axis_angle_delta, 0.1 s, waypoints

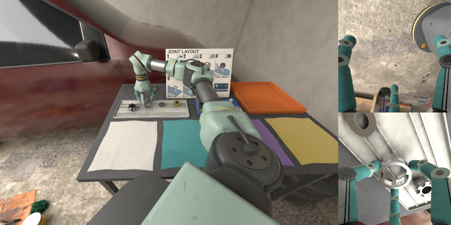R 556 -451 33, 0 0 -100, 39 92 0, 60, tips 0 -37 147, 32 19 147, -33 19 147. L 336 391 170, 0 0 -100, 0 -100 0, 142, tips 0 82 147, 71 -41 147, -71 -41 147. Base. Head -52 42. Camera 76 -66 488, 46 -58 -67, -79 -62 0

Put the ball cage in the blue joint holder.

right position: 0.0 0.0 0.0; rotation: 0.43 -0.07 -0.90 0.8; gripper: 4.5; thumb: 0.0 0.5 -0.1; index: -0.6 -0.4 -0.2; middle: 0.4 -0.3 -0.1
left position: 0.0 -0.1 0.0
base: 0.0 0.0 0.0
head: 0.2 0.0
